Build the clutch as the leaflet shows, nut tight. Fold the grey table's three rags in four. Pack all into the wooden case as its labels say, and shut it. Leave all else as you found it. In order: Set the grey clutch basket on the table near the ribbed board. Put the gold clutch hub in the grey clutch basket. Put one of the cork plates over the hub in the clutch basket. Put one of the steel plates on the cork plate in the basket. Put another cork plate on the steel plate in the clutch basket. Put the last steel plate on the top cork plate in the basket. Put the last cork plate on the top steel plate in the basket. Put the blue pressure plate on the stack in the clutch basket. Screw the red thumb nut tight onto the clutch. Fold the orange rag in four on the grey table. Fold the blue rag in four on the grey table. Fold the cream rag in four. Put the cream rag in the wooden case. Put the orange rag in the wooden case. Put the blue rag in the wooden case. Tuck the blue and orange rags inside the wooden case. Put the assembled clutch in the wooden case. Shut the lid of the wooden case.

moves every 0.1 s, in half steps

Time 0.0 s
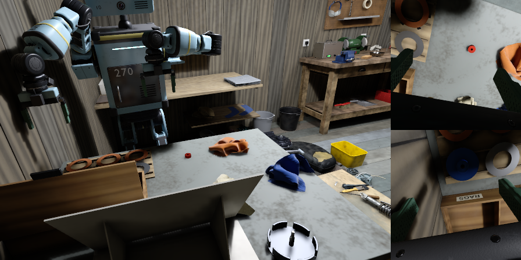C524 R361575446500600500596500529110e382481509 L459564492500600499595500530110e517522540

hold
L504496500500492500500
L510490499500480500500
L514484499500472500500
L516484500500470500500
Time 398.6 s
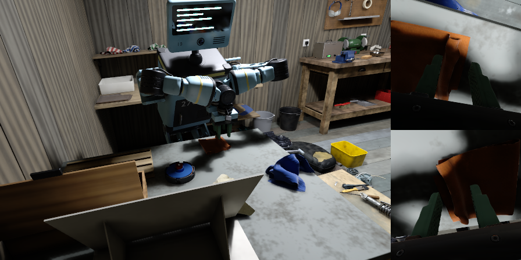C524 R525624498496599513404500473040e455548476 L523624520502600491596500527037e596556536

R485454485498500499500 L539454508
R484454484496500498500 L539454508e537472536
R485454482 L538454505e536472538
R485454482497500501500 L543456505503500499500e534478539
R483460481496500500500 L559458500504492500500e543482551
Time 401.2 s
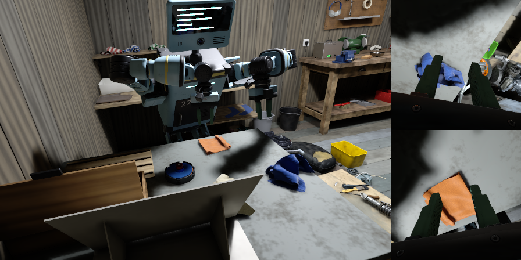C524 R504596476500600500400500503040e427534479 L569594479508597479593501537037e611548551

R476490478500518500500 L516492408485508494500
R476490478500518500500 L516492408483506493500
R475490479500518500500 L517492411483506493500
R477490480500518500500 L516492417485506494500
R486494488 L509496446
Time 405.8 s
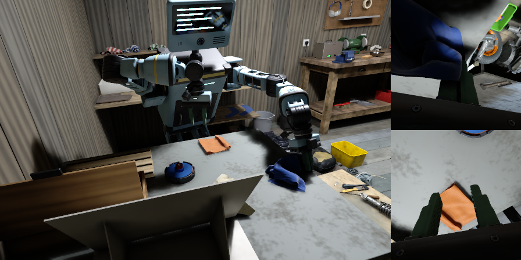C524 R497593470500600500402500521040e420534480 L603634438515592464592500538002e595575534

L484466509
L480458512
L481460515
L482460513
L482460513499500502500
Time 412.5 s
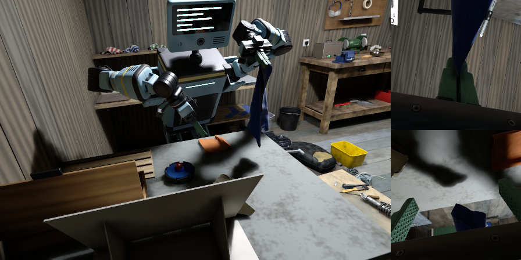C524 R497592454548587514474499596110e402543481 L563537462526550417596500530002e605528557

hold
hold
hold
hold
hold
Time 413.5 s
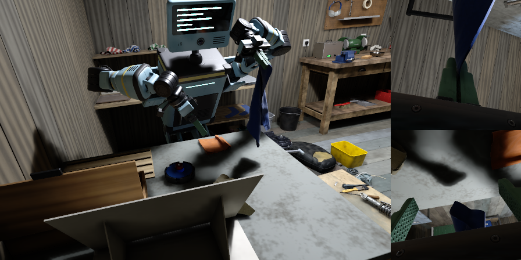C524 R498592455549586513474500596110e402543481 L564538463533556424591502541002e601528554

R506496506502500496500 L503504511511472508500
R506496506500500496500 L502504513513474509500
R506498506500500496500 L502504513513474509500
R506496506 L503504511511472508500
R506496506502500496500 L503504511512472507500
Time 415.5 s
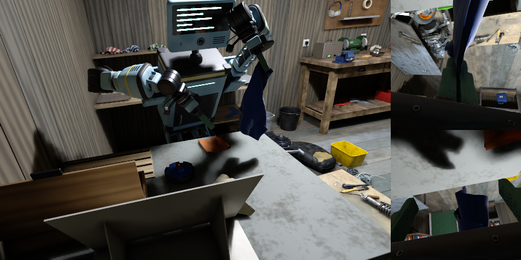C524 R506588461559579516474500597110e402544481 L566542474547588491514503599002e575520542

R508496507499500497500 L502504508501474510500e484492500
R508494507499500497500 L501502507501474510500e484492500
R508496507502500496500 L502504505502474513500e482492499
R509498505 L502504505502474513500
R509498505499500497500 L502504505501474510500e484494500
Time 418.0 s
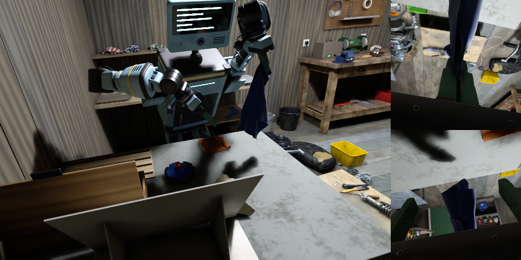C524 R509586463562577516474501597110e403544481 L567544476534594508478500598002e568517542

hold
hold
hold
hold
R477500496499500506460 L480502491491502509500
R455500491498500512460 L459504484482504515500
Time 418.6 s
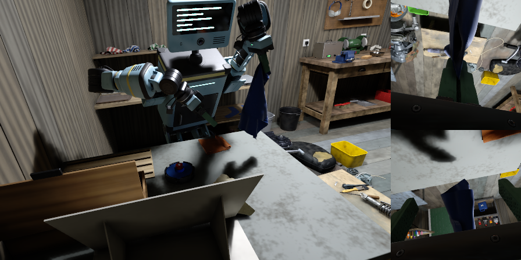C524 R507586463560578516474500596109e402544481 L565544476531595505479501598002e569517542

R442498489496500516460 L451504482479504518500
R442498489496498516472 L449504481479504518500
R445498488496500516500 L450502479479506518500
R445500488496500516500 L450502479479506518500
R444500490496500516500 L451502482481504519500
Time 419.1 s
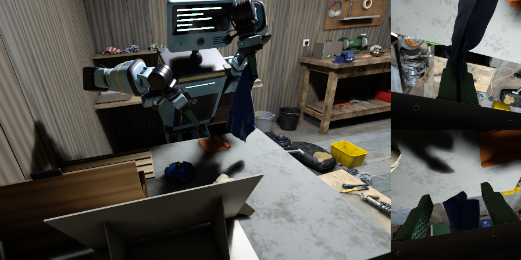C524 R492586460549586513473500596066e396543485 L552545471516598486482517597002e573516545

R444498490496500516500e482506508 L451502482481504519500
R445498488495500518500e482506508 L450502479479506518500
R445500488495500518500e483510507 L450502479479506518500e524514497
R445498488496500516500e483514507 L449500481479506518500e527524492
R443498487496500516500e483512507 L451500480479506518500e524526490
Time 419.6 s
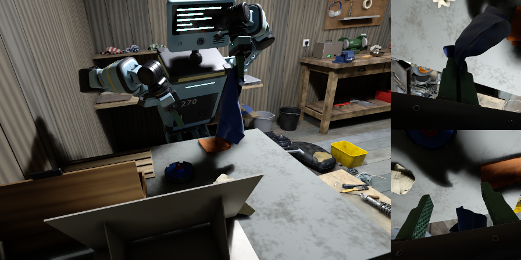C524 R477586457535593510473500596066e390545487 L538545465499594467483532593002e578518545

R442498489496500516500e485510507 L451500480479506518500
R448498490496500516489e485512506 L455500482481504517500
R467500493 L474504490487502511500
R488500498500500504500 L494510494
L506512497
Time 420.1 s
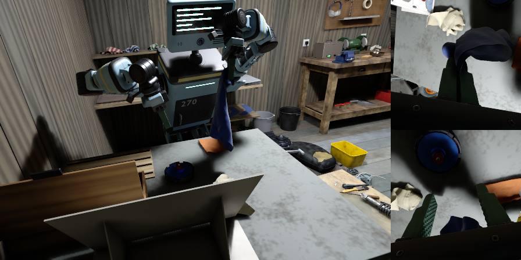C524 R466585455526596507473500596055e387548489 L530546462487588455481542589002e582522544

R504500500500500500489 L510514499
R511502501499500502500 L521528503505500498500
R516504504500500504500 L533544507510500499500
R520506504499500506500 L541552509512498500500
R523508504499500506500 L542554511513498498500
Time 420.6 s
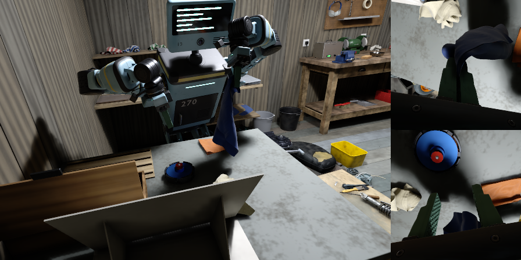C524 R469586455523597507474499596044e390546487 L535554462488590459481538590002e587526544

R523508504497500505500 L540552510513498498500
R520506504497500505500 L538552509513498498500
R520506504499500506500 L540552510513498498500
R523506504499500506492 L540552510513498498500
R528508504499500506500 L538550509510498499500
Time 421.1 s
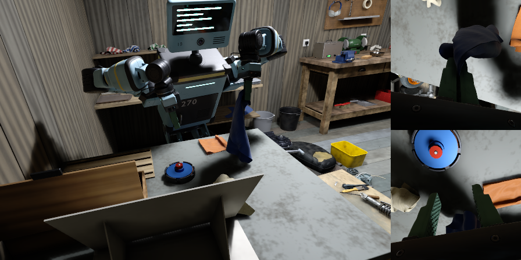C524 R475588456517598505473500596041e396544484 L547569465490595471480527594002e594532544

R531510506499500506500 L534550509510498499500
R531512506498500508500 L534550509510498499500
R534512505496500507500 L534550509508500498500
R534512505496500507500 L534550509508500498500
R534512505498500508500 L534550509509500500500e518518505
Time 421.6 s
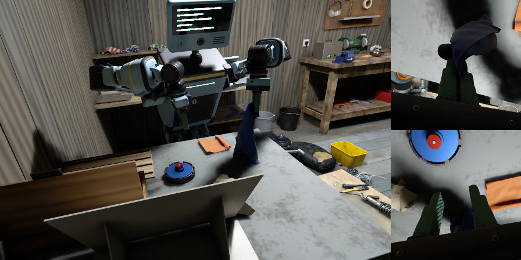C524 R484591458510599503473500596036e406542480 L556583468492597478479520596002e600539545

R532512504499500506500 L534550509509500500500
R532512504499500506500 L535550508508498498500
R532512504498500508500 L534550509508498498500
R534512505498500508500 L534550509508500498500
R534512505496500507500 L534550509509500500500
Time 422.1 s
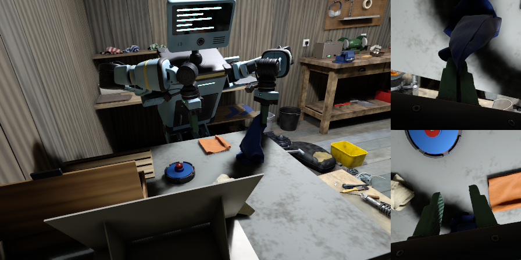C524 R493594459503600502474499596036e417540478 L565597470494599486479513597002e604544546

R534512505497500505519 L532548508509498500500
R537512504500500504500 L534546509508498498500
R540512506e545492497 L533546511506500497500
R543514505e540498497 L531544510505500496500
R544514503e539504496 L529544509505500496500
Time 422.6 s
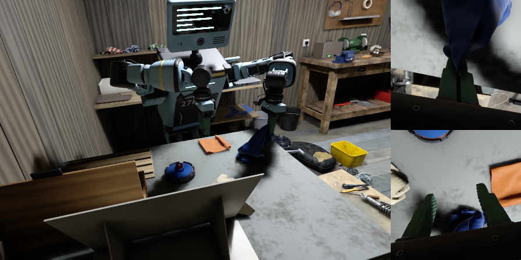C524 R503597460500600501473499596055e428539476 L574609473495600492478507597002e608551547

R542514502e539506496 L531544510506500497500
R541514504e539502499 L531544510506500497500
R543514505e539506499 L531544510506500497500
R543514505e539508499 L531544510506500497500
R544514503 L531542510
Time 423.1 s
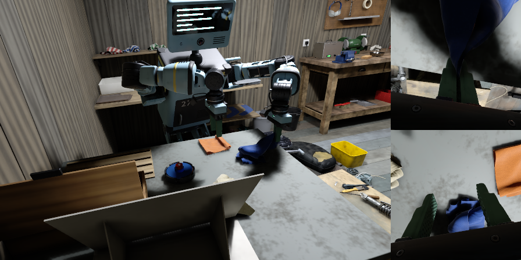C524 R514601461500600501473499596055e440541476 L582620475498600497479502598002e610556548

R539514503 L529540509504500497500
R524508502 L518526505504500497500
hold
hold
hold
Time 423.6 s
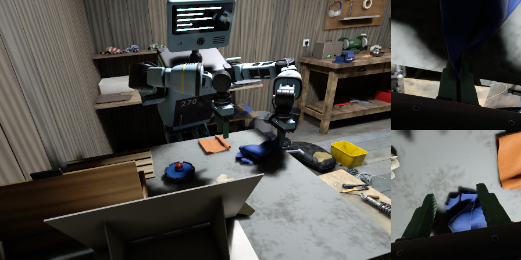C524 R520603461500600501474499596055e445542476 L586627476500600500479500598002e611558548

L502500501
R505502503501498498495
R518512512500496496500 L500500500
R531522522500494496500
R538526526500492496500
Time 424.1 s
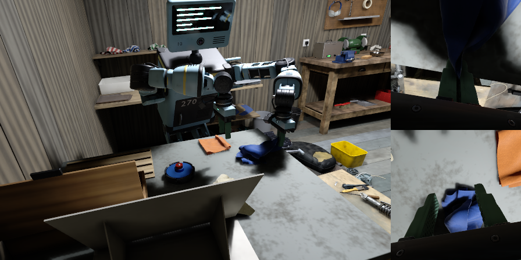C524 R523605463502600501472500596050e447543476 L586627476500600500479500598002e611558548

R539526524501492494500
R539526524501492494500
R539526524501492494500
R540526527503492495500
R535524524503492495500
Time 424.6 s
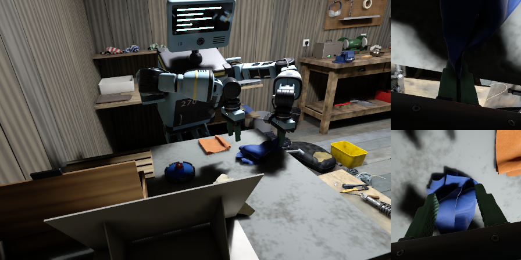C524 R534613470507600503464500593050e455548476 L586627476500600500479500598002e611558548

R520514513
hold
hold
R500500500
R500500500498496499483
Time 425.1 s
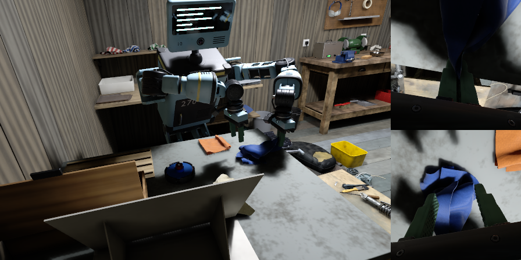C524 R537614472508600503462500592050e457549476 L586627476500600500479500598002e611558548

R499498502496486503500
R496498503493478505500
R496498503493474505500
R495498502493474505500
R495498502492472507500
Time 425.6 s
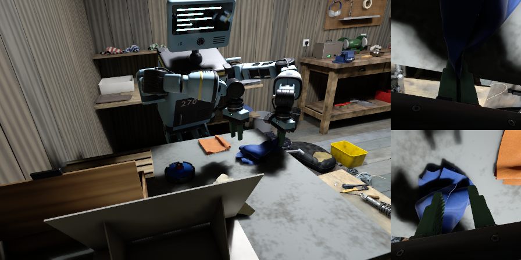C524 R536614473504600498443504582033e458548476 L587627476500600500479500598002e611558548

R495500502492472507500
R496500503492472507500
R496498503492472507500
R496496503493472505500
R496498503493474505500
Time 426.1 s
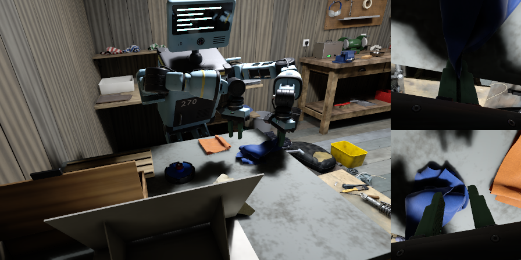C524 R535613473500600492423505564033e459547477 L587627476500600500479500598002e611558548

R495498502492474507500
R496498503492472507500
R496498503493472505500e502486505
R496498503493472505500
R496498503492474507500
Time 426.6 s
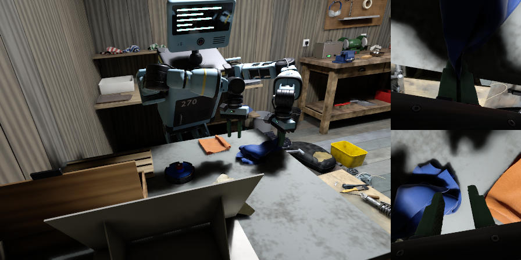C524 R534613474497599484409504542033e460544478 L586627476500600500479500598002e611559548

R497498501492474507500
R496498503492472507500
R496498503493472505500
R496498503493472505500
R497498501493472505493
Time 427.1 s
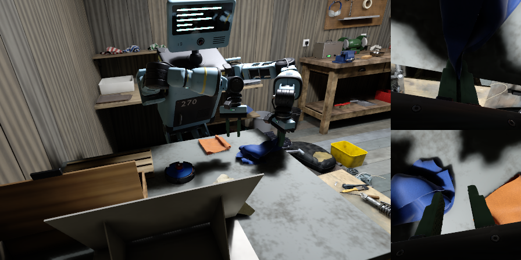C524 R533612474497597477402501519033e460543479 L586627476500600500479500598002e611559548

R501502498490472501500
R504506497489472499500
R504506497490472497500
R503506499491472495500
R504508500491470495500
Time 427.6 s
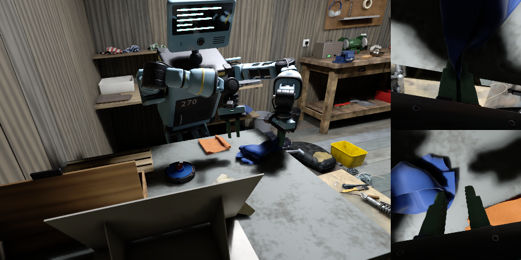C524 R534614474507594467401503490026e458542478 L587627476500600500479500598002e611559548

R504508500490470497500
R505506498489472496500
R505506498489472494500
R504508500491472495500
R504508500490472497500e486498497
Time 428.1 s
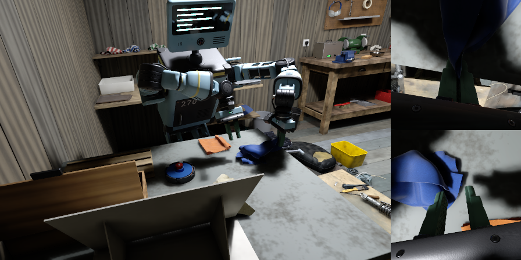C524 R535616474520590462407505463026e454543477 L586627476500600500479500598002e611559548

R504506500490470497500e486500497
R504506500490470497500
R504508500491472495500
R504506500491472495500
R504506502490470497500e480500496
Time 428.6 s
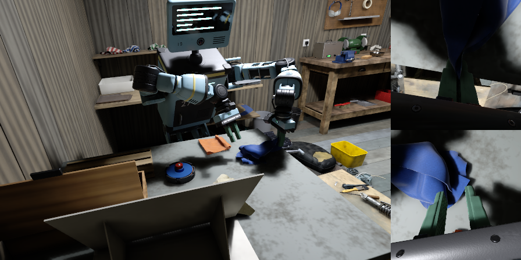C524 R537617474533586461421503439026e449544476 L586627476500600500479500598002e611559548

R504508500489470496500
R506508501489472494500
R505506503491474495500
R502502501495484497500
hold
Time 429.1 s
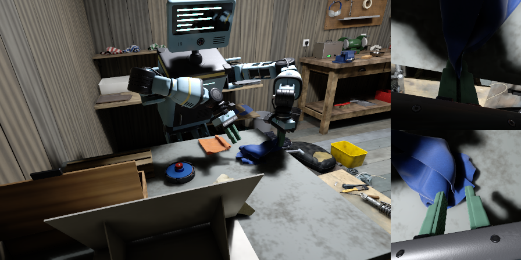C524 R537619474544582463435500424026e445546474 L586627476500600500479500598002e611559548

hold
R502512501507500508494
R503520499511500513500
R504524500514502517500
R504524500514502517500
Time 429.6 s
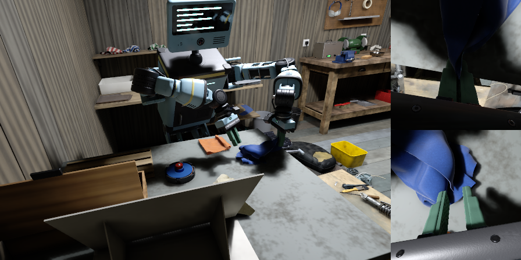C524 R538623474535588470435500424020e448547475 L587627476500600500479500598002e611559548

R504522500512500516500e528506504
R504522500513500514500e521506503
R505522498
R505522496503500504500
R506522494
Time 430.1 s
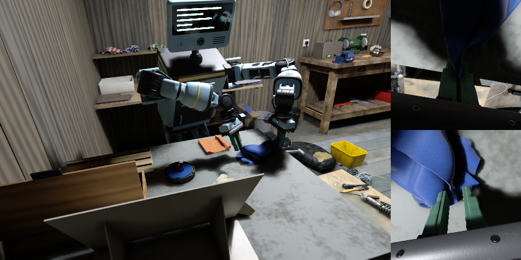C524 R539629474528593476435500424020e453549475 L586627476500600500479500598002e611559548

R506522494
R507522495
R508518493
R505512496
R505504496
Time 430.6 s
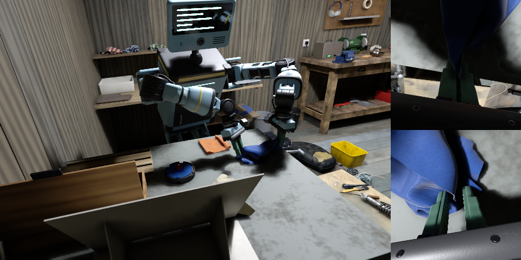C524 R541633472528593476435500424020e455553475 L587627476500600500479500598002e611559548

hold
R504500497
hold
hold
hold
R504498497
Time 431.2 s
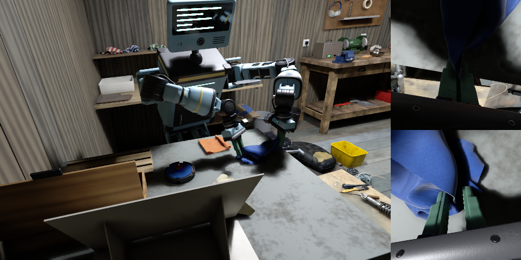C524 R542633472528593476435500424020e456553475 L587627476500600500479500598002e611559548

R505496496498500499490
R505498496498500499490
R503500499500500500494
R502500501500500500495
hold
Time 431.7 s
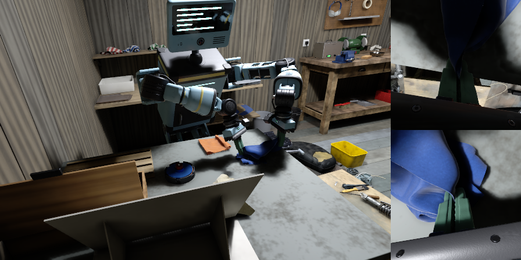C524 R543633471528593476435500424002e456553475 L587627476500600500479500598002e611559548

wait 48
R501500503
hold
hold
hold
hold
R499484497
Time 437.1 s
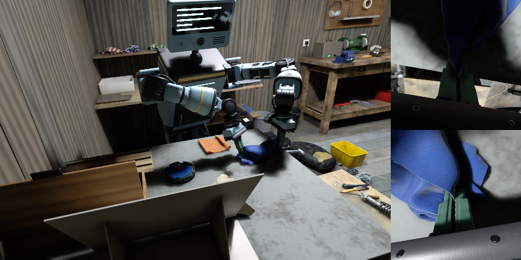C524 R543633472528593475435500424002e457553475 L587627476500600500479500598002e611559548

R497468494
R495460493
R494462494e487478502
R494462494e488472505
R496466495
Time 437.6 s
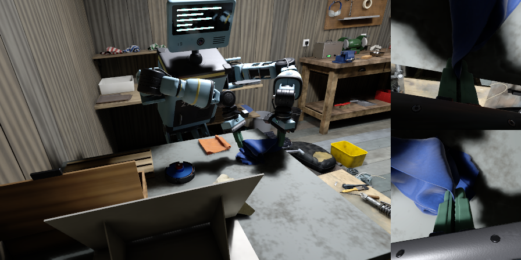C524 R541623470529593475435500424002e453548475 L587627476500600500479500598002e611559548

R497478496
hold
hold
hold
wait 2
R497484496500500504500 L498478499498508499500
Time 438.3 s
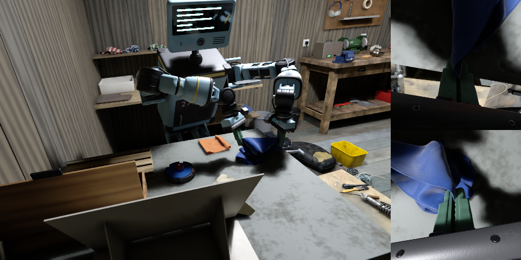C524 R541620469528593475435500424002e453546476 L586627476500600500479500598002e611559548

R495468493499498511500 L496454495495514497500e500470509
R495458493497498514500 L496442495491516495500
R495460493496498516500 L495444497493518496500
R496462491494498515500 L495448497493518496500
R496462491494498515500 L496446495493518496500
